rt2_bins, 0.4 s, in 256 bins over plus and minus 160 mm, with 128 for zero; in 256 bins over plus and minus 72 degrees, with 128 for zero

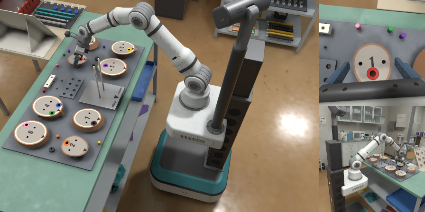R 762 -76 55, 39 9 -92, 22 -98 0, 110. Base. Camera 4 1051 1293, 14 -59 -79, -96 -26 3

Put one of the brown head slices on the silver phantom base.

0 128 128 121 128 128 128 0 128 128 128
